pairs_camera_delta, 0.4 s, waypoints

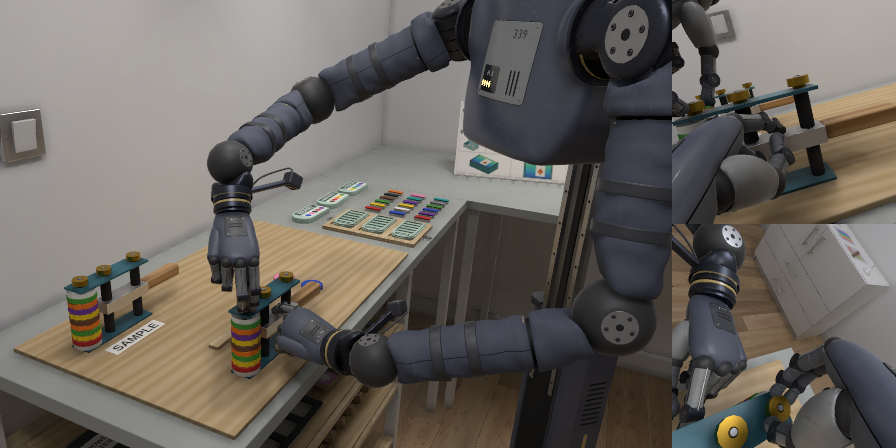R -143 119 903, -4 94 35, 22 35 -91, 18, tips 16 31 124, 24 63 125, 6 64 126, -10 41 58, -21 40 53. L -66 200 981, -27 45 86, 75 65 -11, 0, tips 33 -78 94, 28 -110 121, 6 -40 64, -10 -37 59, -22 -38 54. Camera 1423, 4 -94 -35

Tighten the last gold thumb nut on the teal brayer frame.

R: position x=-3 y=+1 z=-1 rotation rx=-1.6 ry=+37.7 rz=+13.9 grip=-15 thumb thumb_x=-1 thumb_y=+7 thumb_z=-2 index index_x=-1 index_y=-3 index_z=-1 middle middle_x=+0 middle_y=-7 middle_z=-3 ring ring_x=-1 ring_y=+1 ring_z=-2 little little_x=+0 little_y=+1 little_z=-1 | L: position x=+2 y=+13 z=+3 rotation rx=-1.7 ry=+0.8 rz=-1.9 thumb thumb_x=+0 thumb_y=+0 thumb_z=+0 index index_x=-6 index_y=+26 index_z=+5 middle middle_x=+0 middle_y=+0 middle_z=+0 ring ring_x=+0 ring_y=+0 ring_z=+0 little little_x=+1 little_y=+1 little_z=+0
